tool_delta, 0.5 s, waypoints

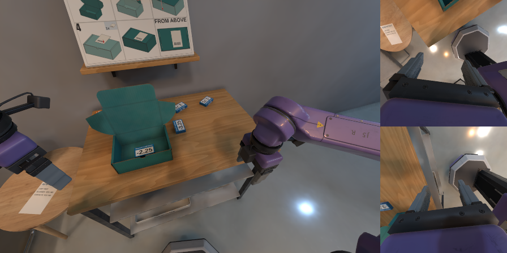R 180 408 220, 0 100 0, 30 0 -95, 68. L -321 300 154, 0 100 1, 91 0 -41, 94. Base. Head -5 45. Camera 554, 0 71 70, 100 0 0

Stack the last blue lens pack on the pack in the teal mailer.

R499500500 L500499500 B521501584 E501500
